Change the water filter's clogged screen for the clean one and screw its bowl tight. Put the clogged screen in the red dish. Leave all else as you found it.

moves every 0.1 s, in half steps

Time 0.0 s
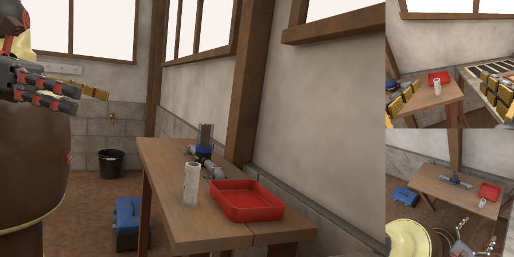C510 R457507363598520502502500400132e388389365

R498496501500500500460
R500498504499498503460
R505498513499498507460
R512500528498494514500
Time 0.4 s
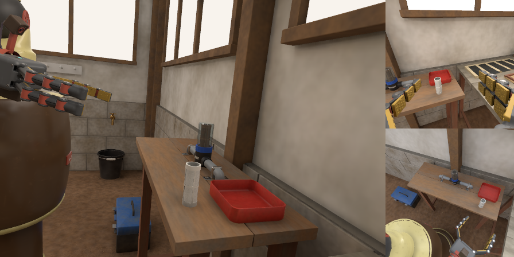C510 R458507365597524503503500400124e389387367

R521502541498488523460
R528504551498484532460
R532504558497482538465
R532502562497480538500
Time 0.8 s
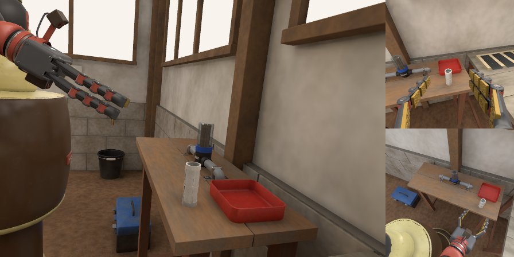C510 R465509377587547514515501401088e394376382

R532502562500478536500
R533502560502476535500
R532504558502476535500
R533504560501474533500
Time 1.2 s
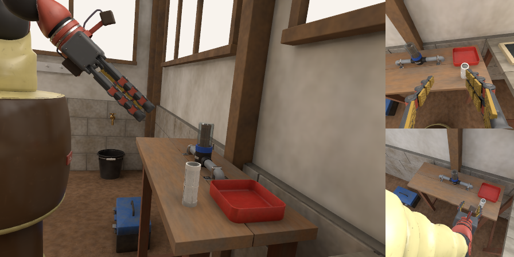C510 R473510390568567528531508405076e397367396

R534502563503474532500
R538502566503472532500
R542502573500470531500
R545504580497470529500
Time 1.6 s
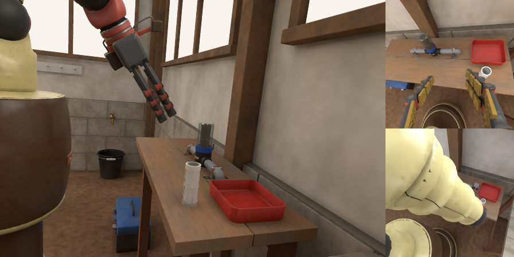C510 R481511403546580539545517412076e406364401

R550504585493470526500
R552504588489472523500
R552504588486472521500
R552504588480472517500
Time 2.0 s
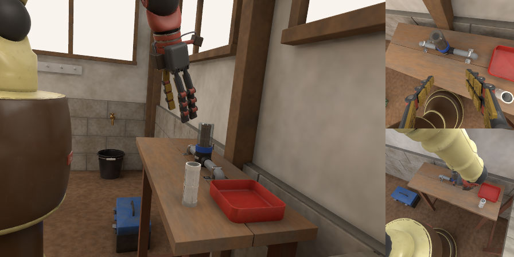C510 R495513425518591538561519423076e419366410

R553502587475474513500
R553502587471474510500
R552502586469474509500
R552504581468476507500
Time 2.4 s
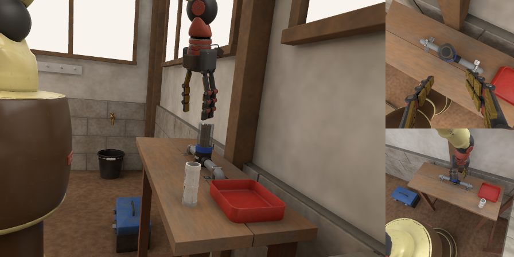C510 R507515444504598518574509434076e430370424

R548504572467478506500
R537502555474482502500
R523498536482490500500
R510496515491496500500
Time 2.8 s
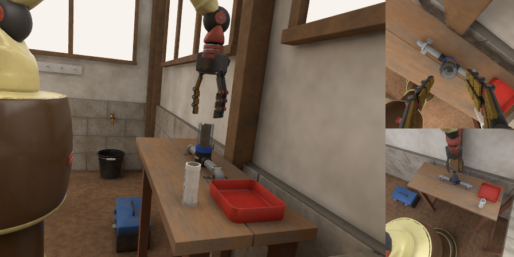C510 R514515455500600500581500441076e437376436

R501496502
hold
hold
hold
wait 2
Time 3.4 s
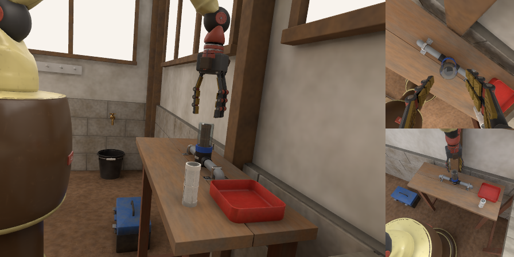C510 R514516455500600500581500442076e437376437

R496496497
hold
hold
R499496498500498500500
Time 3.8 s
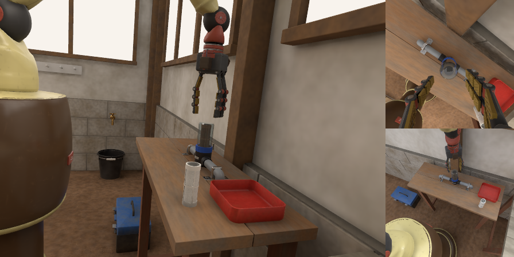C510 R514515455500600500581500442076e437376437

R500500504
R502506513501496502491
R500520513
R500532509500498500500
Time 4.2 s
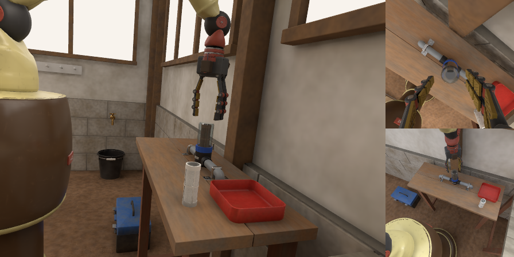C510 R514519458499600500583500444076e439378438

R499544503
R499550498
R500552496
R498550496
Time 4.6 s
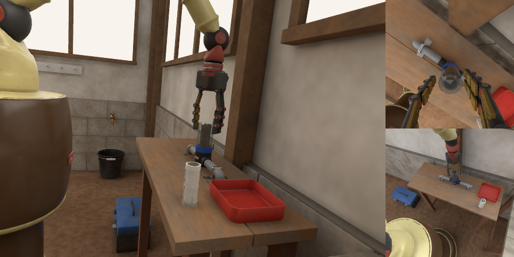C510 R515530458499600500583500444067e445383440

R498538496
R498524496
R498510496
hold
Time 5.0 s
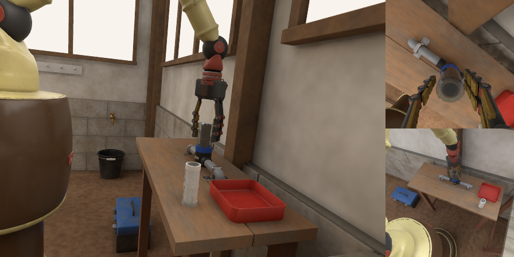C510 R515536458499600500583500444067e448387441

hold
R499496498502500499466
hold
hold
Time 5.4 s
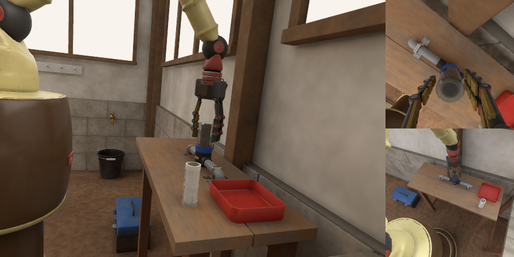C510 R515536458500600500583500444067e448387440

hold
R497496499
hold
hold
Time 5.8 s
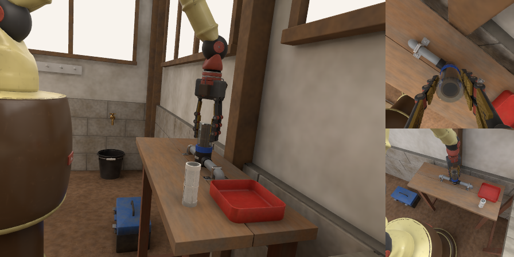C510 R515536458500600500583500444051e448387440

hold
hold
hold
hold
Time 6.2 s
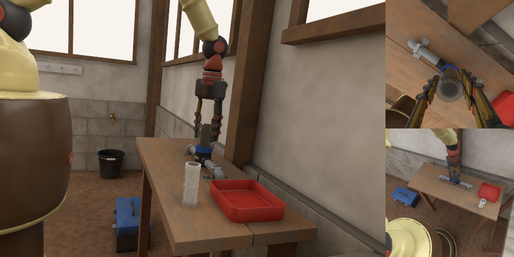C510 R515536458500600500583500444050e448386440

hold
R496496500500454500500
R496496500500410500500
R496496500501392502500
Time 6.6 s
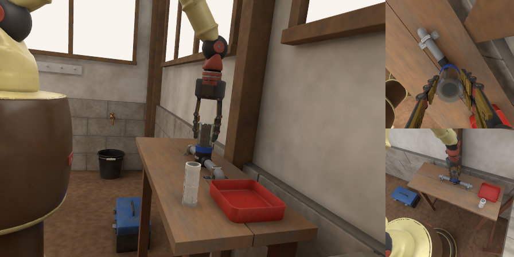C510 R515536458500600500598500482050e448386440

R497496499501390502500
R497496499501392502500
R497496499501392502500
R497496499501394502500
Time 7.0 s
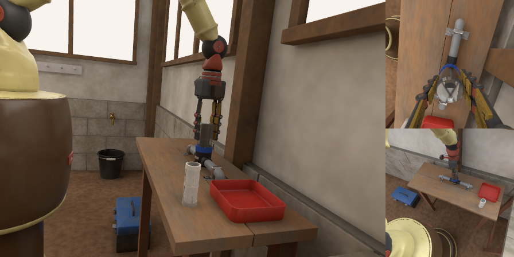C510 R515535458500600500586500552050e448387440

R497496499501394502500
R497496499499394503500
R497496499499394503500
R497496499499392503500
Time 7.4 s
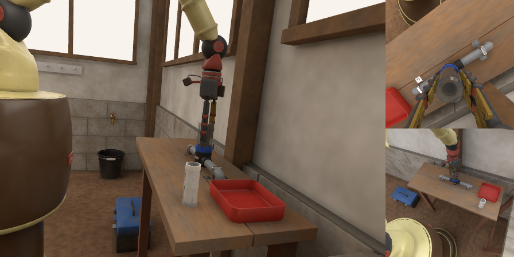C510 R515535457500600500513500599050e448387440

R497496499499392503500
R498496501498394501500
R498496501500394500500
R498496501500394500500
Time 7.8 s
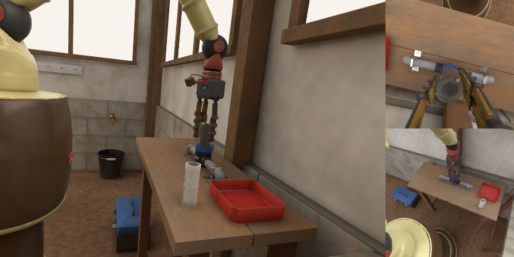C510 R515535457500600500437500578050e448387440

R498496501500394500500
R498496501500392500500
R498496501500392500500
R496496502500394500500
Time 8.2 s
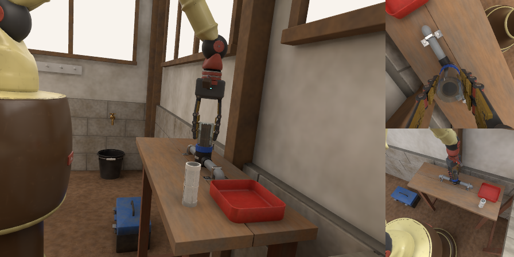C510 R515535457500600500400500508050e447387440

R496496502500394500500
R496496502501394502500
R496496502501394502500
R496496502501392502500
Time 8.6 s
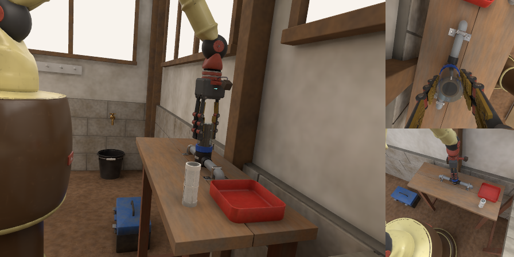C510 R515535457501600500425501434050e447387440

R496496502501400502510
R496496502501438502500
hold
hold
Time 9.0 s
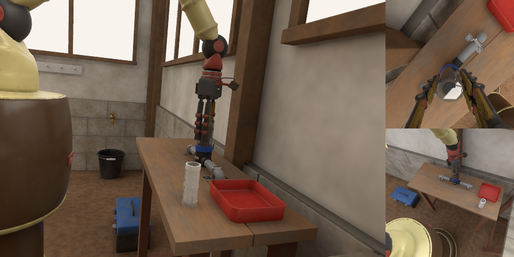C510 R515535458500600500455500411054e447387440

R496496500500500500500
Re516504505
hold
hold
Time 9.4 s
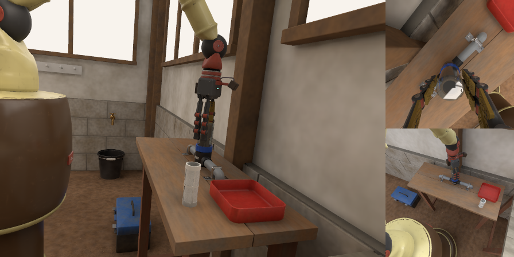C510 R515535458500600500455500411060e447386440

hold
hold
hold
R499496498500546500500
R499496498500590500500
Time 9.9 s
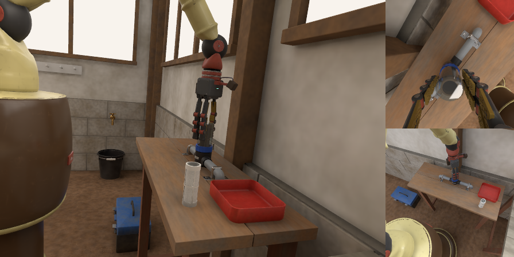C510 R515535458500600500436500423060e447386440

R499498498500606500500
R499498498500606500500
R499496498499606498500
R499496498499606498500
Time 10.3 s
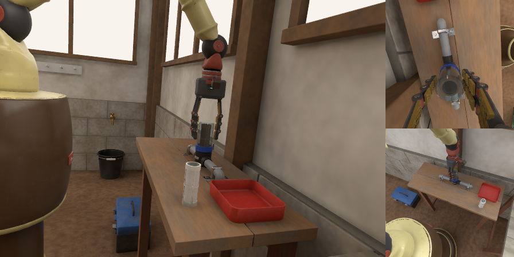C510 R515535458500600500401500483060e447387440

R496496497500606500500
R498496496500606500500
R499496498500606500500
R499498498500606500500
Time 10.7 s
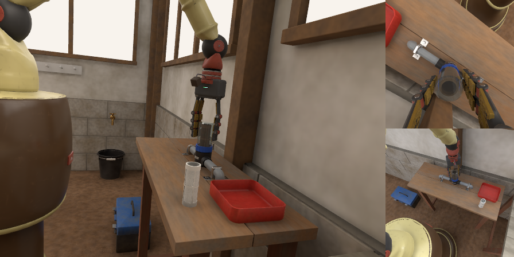C510 R515535458500600500419500559060e447387440

R498498496500606500500
R496498497500608500500
R497496499500608500500
R499496498499606498500
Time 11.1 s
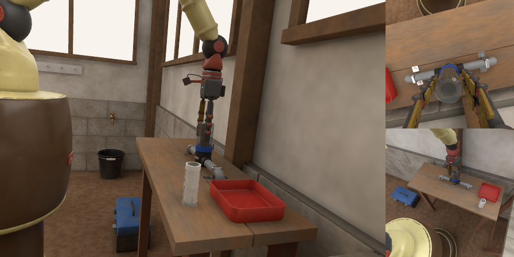C510 R515535458500600500498500600060e447387440

R499496498499606498500
R499496498500606500500
R499496498500606500500
R498496496500606500500
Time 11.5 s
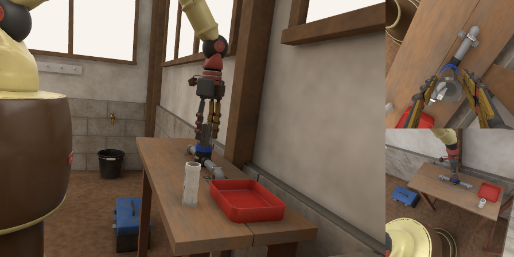C510 R515535458500600500570501571060e447387440

R496496497500606500500
R496498497500606500500
R496498497499606498500
R499498498499606498500
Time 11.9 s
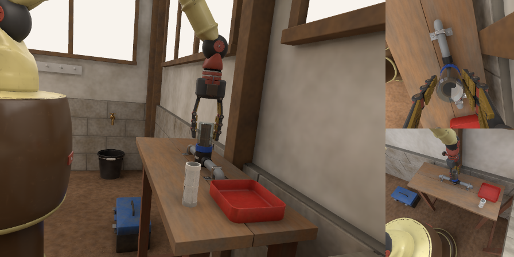C510 R515535458500600500600500498060e447387440

R499496498500606500500
R499496498500600500500
R499496498499562498500
hold
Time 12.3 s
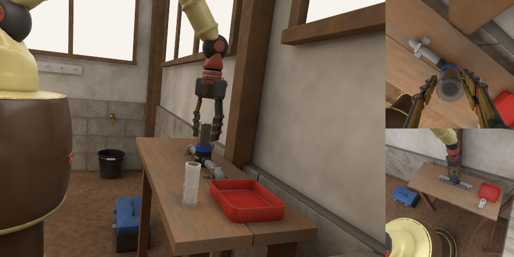C510 R515535458500600500583500444060e447387440

R497498499502502499500
R496498497502500499472
R498496496
hold
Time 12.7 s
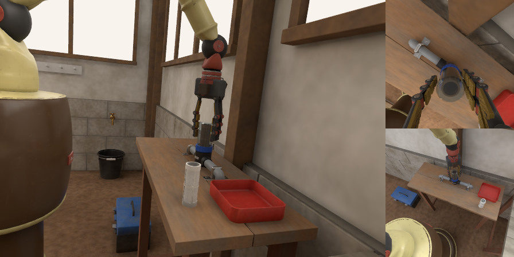C510 R515535458500600500583500444060e447387440

hold
hold
hold
hold
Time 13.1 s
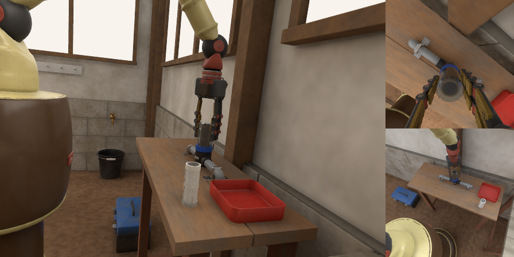C510 R515535458500600500583500444051e447387440

hold
Re521502505
Re521502505
R497498499500492500500
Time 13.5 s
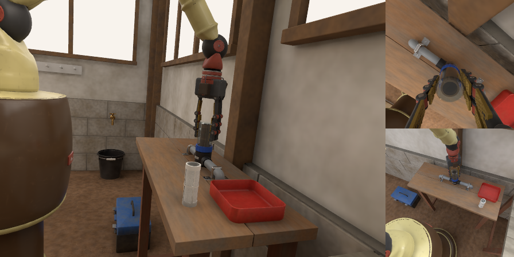C510 R515535458500600500583500445050e447387440

R497498499500456500500
R497498499501416502500
R497498499501396502500
R497498499501394502500
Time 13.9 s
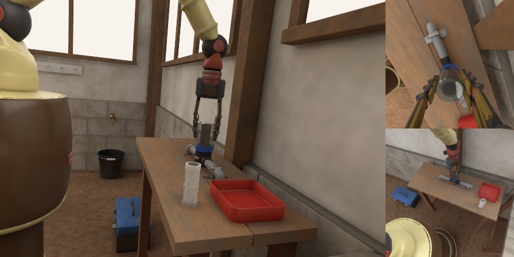C510 R515535458500600500600500504050e447387440

R497498499501394502500
R497498499501394502500
R497498499501394502500
R497496499499392503500
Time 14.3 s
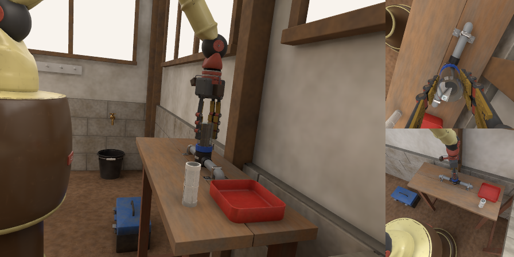C510 R515535457500600500567500574050e446387440

R498496501499392503500
R498496501499394503500
R498496501499394503500
R498496501499394503500
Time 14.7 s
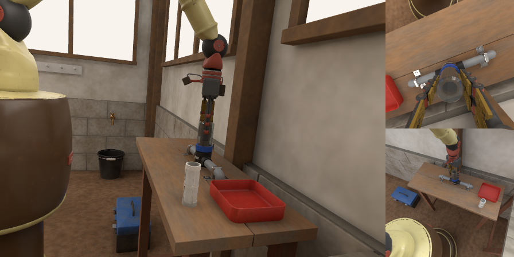C510 R515535457500600500502500600050e446387440

R498496501498394501500
R496496502500394500500
R496496502500392500500
R496496502500392500500
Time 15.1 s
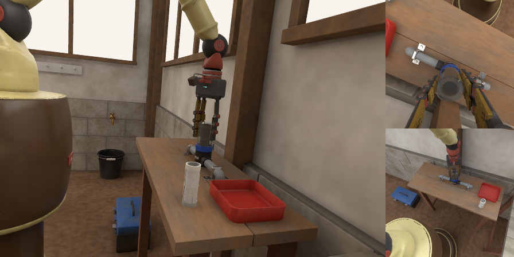C510 R515535457500600500429500571050e446387440

R496496502500394500500
R496496502500394500500
R496496502500394500500
R496496502500394500500
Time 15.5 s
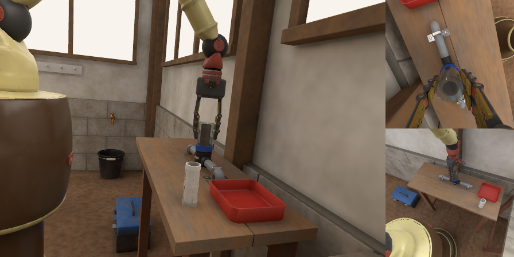C510 R515534457500600500401500488050e446387440

R496496502500392500500
R496496500500392500500
R496496500501394502500
R496496500501402502511
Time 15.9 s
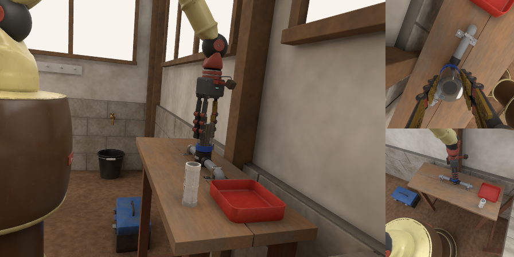C510 R515534457501600500439501420050e446387440

R496496500500438500500
Re523498506
Re524498508
R497496499501500502500
